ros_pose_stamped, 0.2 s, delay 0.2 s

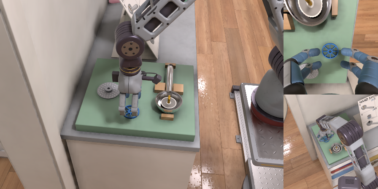R 777 96 74, -1 0 -100, -1 100 0, 48, tips 19 -32 131, 18 32 131, -18 32 131, -18 -32 131. Camera 686 746 785, 6 -70 -71, -99 -10 2
pose: {position: {x: 0.7770, y: 0.0962, z: 0.0738}, orientation: {x: 0.004, y: -1.000, z: 0.002, w: 0.003}}
gripper: {position: 0.0476}
thumb: {thumb_x: 0.0189, thumb_y: -0.0318, thumb_z: 0.1310}
index: {index_x: 0.0184, index_y: 0.0318, index_z: 0.1309}
middle: {middle_x: -0.0184, middle_y: 0.0324, middle_z: 0.1310}
ring: {ring_x: -0.0184, ring_y: -0.0319, ring_z: 0.1306}

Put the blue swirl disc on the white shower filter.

pose: {position: {x: 0.7776, y: 0.0949, z: 0.0422}, orientation: {x: 0.004, y: -1.000, z: 0.002, w: 0.003}}
gripper: {position: 0.0475}
index: {index_x: 0.0184, index_y: 0.0316, index_z: 0.1309}
middle: {middle_x: -0.0184, middle_y: 0.0327, middle_z: 0.1311}
ring: {ring_x: -0.0184, ring_y: -0.0321, ring_z: 0.1306}
